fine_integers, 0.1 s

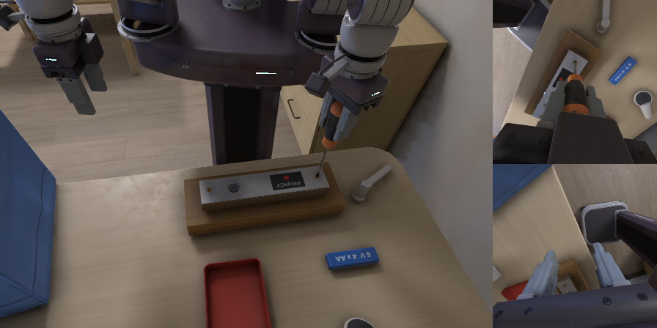R 277 -237 247, -1 0 -100, -100 -3 1, 52. L 285 199 228, 0 0 -100, 82 58 0, 30. Base. Camera 694 69 621, -62 -4 -79, -9 100 2
27741,-23743,24712,22554,-21782,-121,5208,28548,19900,22788,14403,27882,-41,2986,0,0,0

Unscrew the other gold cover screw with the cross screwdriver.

27716,-23732,24721,22554,-21782,-122,5208,28549,19931,23131,10413,29701,-21,2075,5,-13,-5
